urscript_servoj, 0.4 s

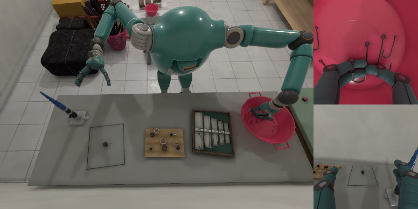R joints -56 27 65 144 156 -13 8, 265 -501 985, 99 -6 -14, -4 -99 12, 126, tips 0 -75 146, 12 74 147, -12 74 147. L joints 59 97 -46 109 90 -72 92, 444 429 743, 1 2 -100, -49 -87 -2, 0, tips 0 8 129, 12 -6 130, -12 -6 130. Torso joints 358. Base. Camera 700 -221 1567, -43 4 -90, 10 99 -1
servoj([-0.9792, 0.4795, 1.1346, 2.5071, 2.7198, -0.2338, 0.1325]) # right
rq_move(0) # right
set_thumb([0.000, -0.075, 0.146]) # right
set_index([0.012, 0.074, 0.147]) # right
set_middle([-0.012, 0.074, 0.147]) # right
servoj([1.0347, 1.6945, -0.7946, 1.8959, 1.5633, -1.2583, 1.6081]) # left
rq_move(255) # left
set_thumb([0.000, 0.008, 0.129]) # left
set_index([0.012, -0.006, 0.130]) # left
set_middle([-0.012, -0.006, 0.130]) # left
set_torso([0.358])
set_base([0.000, 0.000, 0.0000])

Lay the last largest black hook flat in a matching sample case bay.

servoj([-0.9788, 0.4791, 1.1351, 2.5066, 2.7201, -0.2347, 0.1326]) # right
servoj([1.0477, 1.7216, -0.7765, 1.9103, 1.5963, -1.2826, 1.6028]) # left
set_thumb([0.000, 0.006, 0.127]) # left
set_index([0.012, -0.004, 0.129]) # left
set_middle([-0.012, -0.004, 0.129]) # left
